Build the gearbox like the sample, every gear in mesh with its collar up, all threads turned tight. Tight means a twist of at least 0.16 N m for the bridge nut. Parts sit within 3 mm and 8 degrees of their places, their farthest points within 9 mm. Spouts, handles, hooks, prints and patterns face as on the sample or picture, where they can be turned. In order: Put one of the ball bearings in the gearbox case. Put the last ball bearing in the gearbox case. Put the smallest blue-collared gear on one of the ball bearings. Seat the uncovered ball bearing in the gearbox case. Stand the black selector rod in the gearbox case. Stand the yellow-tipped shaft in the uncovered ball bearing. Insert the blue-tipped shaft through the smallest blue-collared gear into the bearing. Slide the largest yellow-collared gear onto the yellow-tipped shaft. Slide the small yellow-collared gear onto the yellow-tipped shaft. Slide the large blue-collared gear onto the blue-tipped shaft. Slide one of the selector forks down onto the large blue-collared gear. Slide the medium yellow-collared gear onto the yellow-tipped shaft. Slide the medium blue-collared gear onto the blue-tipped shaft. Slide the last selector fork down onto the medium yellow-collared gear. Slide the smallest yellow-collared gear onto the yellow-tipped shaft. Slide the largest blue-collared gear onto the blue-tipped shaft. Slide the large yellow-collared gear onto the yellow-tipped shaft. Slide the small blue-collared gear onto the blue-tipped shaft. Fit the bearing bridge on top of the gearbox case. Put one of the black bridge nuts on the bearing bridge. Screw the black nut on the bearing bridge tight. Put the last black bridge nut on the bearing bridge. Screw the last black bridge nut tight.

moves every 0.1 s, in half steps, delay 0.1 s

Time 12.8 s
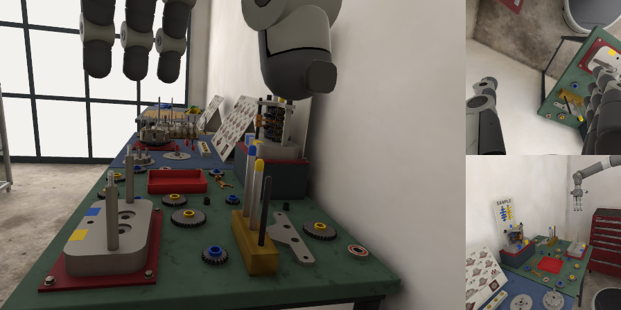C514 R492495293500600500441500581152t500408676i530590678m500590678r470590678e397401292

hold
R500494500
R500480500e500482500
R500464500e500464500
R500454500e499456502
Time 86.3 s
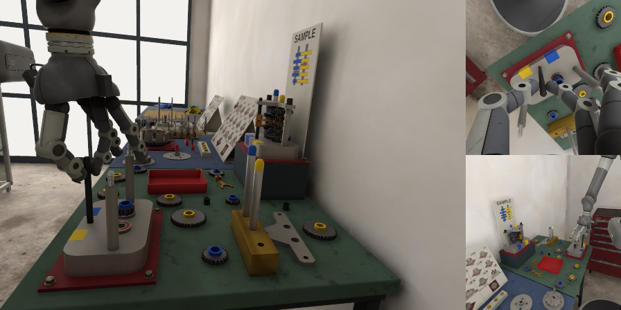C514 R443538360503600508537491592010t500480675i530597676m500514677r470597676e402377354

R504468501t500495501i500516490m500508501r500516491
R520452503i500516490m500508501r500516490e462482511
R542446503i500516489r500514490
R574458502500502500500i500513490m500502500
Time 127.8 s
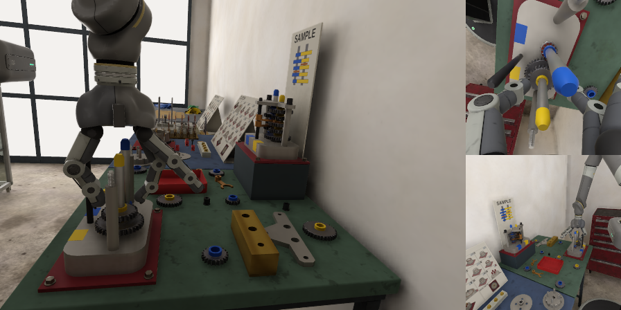C514 R457546356501600500592499540042t500466676i530623659m500531678r470624657e422385366

R500398500
R500392502
R501402508500498502500i500503497
R506420517500494502500t500501500i500502498
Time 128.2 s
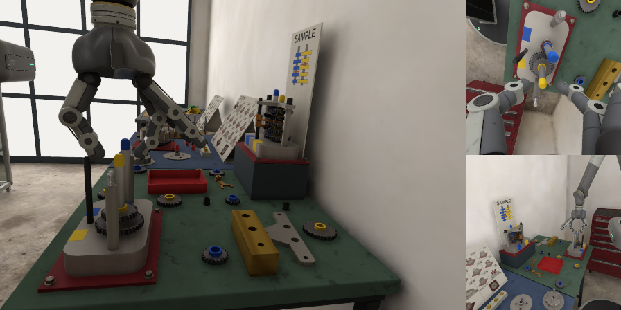C514 R457525357502600500592498540042t500466676i530622659m500531678r470625656e404373373

R513454536502486502500t500504499i500501499m500495499r500498502
R519486557502476502500t500501500i500502498m500500501r500499500
R528516578500468500500t500504499i500502498m500494499r500498502
R532534593500462500500t500499500i500505496m500501500r500501499
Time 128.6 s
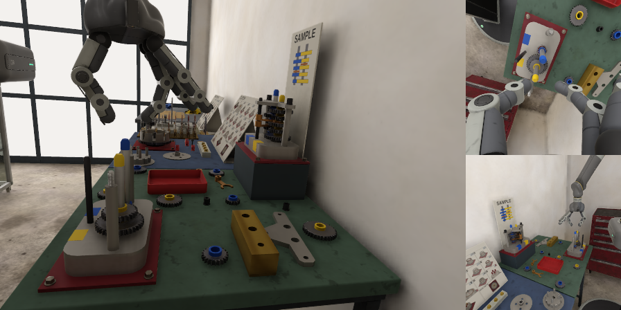C514 R460514365501600501587499550038t500468675i530621660m500529677r470624658e396369378

R533542601500458500500m500501500
R535542603502458500500t500499501i500504496
R533542603502458498500i500501499
R533542603502458498500
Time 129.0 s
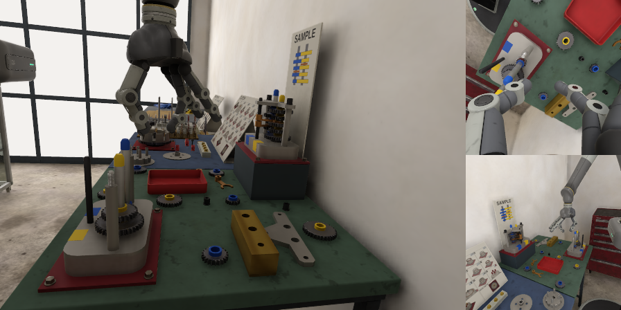C514 R467522386500600501567499574039t500468675i530625657m500530678r470625657e408374381

R533542605502458498500
R533542603502458498500
R533540603502458498500
R535540603500458498500
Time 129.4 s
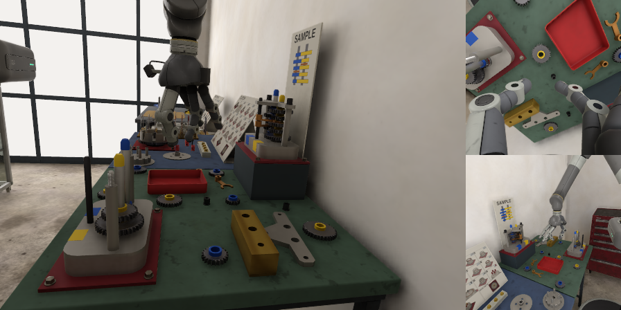C514 R475532410500600502540498592039t500467676i530625657m500530678r470625657e422381388

R535542603500458498500
R533542603502458498500
R533540601502458498500
R533540601502458500500
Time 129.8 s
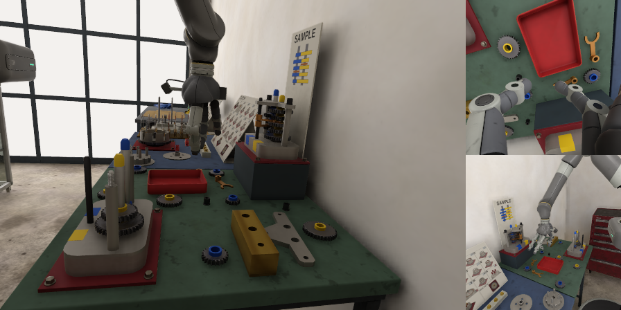C514 R482541433500600502508498600039t500467676i530625657m500530678r470625657e434392398

R535542603502458500500
R535542601502458498500
R530540593502462498500
R524536580502468498500
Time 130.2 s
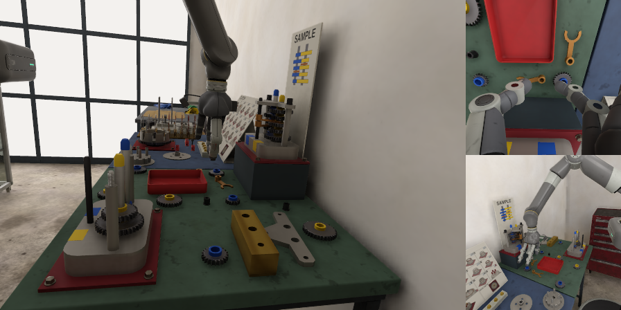C514 R490550456498600502475497597039t500467676i530625657m500530678r470625657e444407409

R517530553502480498500
R509524525500490498500
R503512506
hold
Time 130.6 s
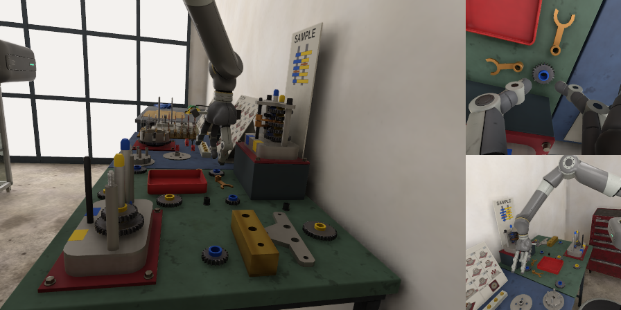C514 R494558468498600502459497591039t500467676i530625657m500530678r470625657e449418416

R500498500502500498500
hold
hold
R498510500
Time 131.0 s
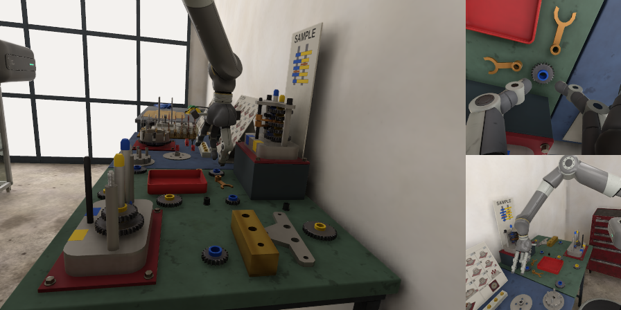C514 R494558469499600503458497591039t500467676i530625657m500530678r470625657e449418416

R496520499
R498528500
R498532500
R498526500
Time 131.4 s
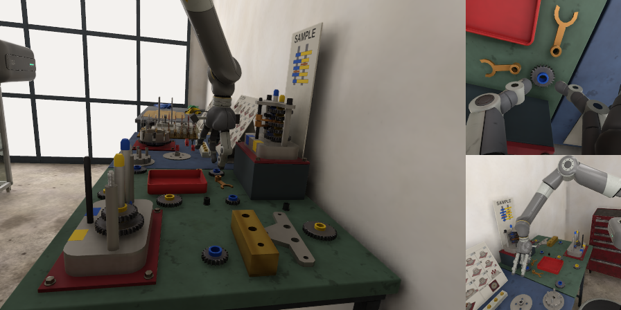C514 R494562469499600503458497591039t500467676i530625657m500530678r470625657e449420417

R500518500
R500512500
R500508498t500505499m500496500
R500504498t500506499m500490500
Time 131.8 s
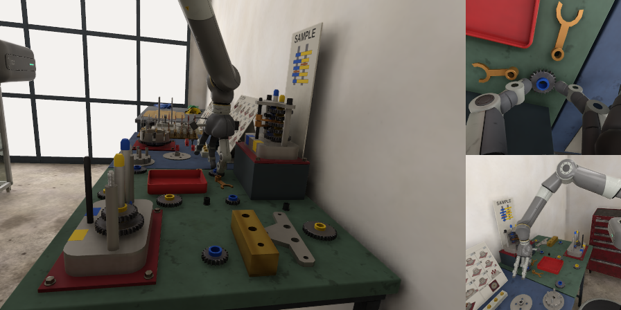C514 R493566469499600503458497591039t500467676i530625657m500530678r470625657e451423418

R500504500t500506500
Rt500505500m500501500
R500506498t500505500m500502499
Rt500505500
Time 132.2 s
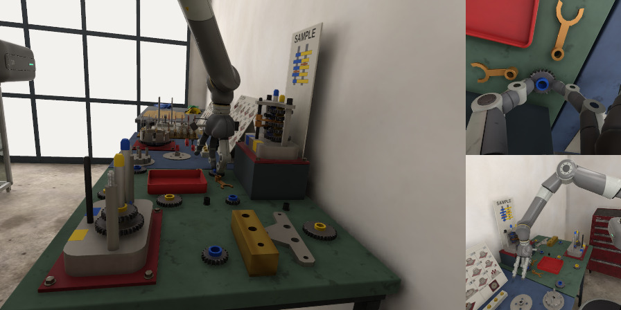C514 R493567469499600503458497591030t500472676i530625657m500526679r470625657e451423418

Rt500502500m500494499r500499501
Rt500506498i500495504m500485497r500494505
Rt500511496i500493506m500477493r500493506
Rt500513495i500493506m500476491r500493506
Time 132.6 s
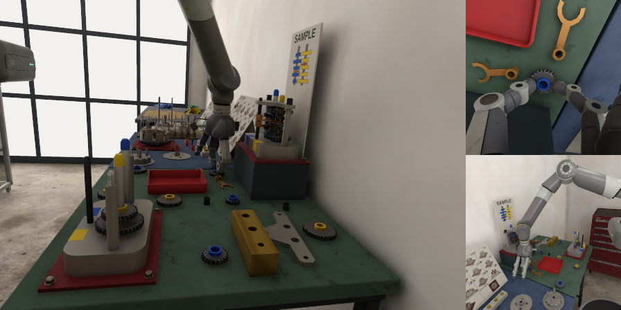C514 R494567469499600503458497591029t500475676i530624657m500527678r470624658e451423418

Rt500513495i500492506r500492506
R498504498i500492506r500492506
R498492498i500492506r500492506
R498472498i500492505r500492505
